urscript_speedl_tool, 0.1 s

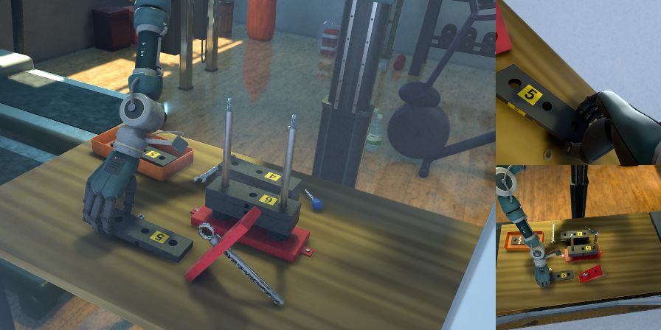R -226 568 742, -7 100 4, -39 0 -92, 50, tips 16 14 124, 20 79 126, 4 79 126, -13 79 121, -28 88 110. Base. Camera 1395, 4 49 87, 100 -7 0

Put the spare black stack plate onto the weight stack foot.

speedl(in_tool([-0.008, -0.099, 0.001, 0.09, 0.06, 0.54]), a=5)
rq_move(161)
set_thumb([0.000, 0.000, 0.000])
set_index([0.000, 0.000, 0.000])
set_middle([0.000, 0.000, 0.000])
set_ring([0.000, 0.000, 0.000])
set_little([0.000, 0.000, 0.000])
set_base([0.000, 0.000, 0.00])
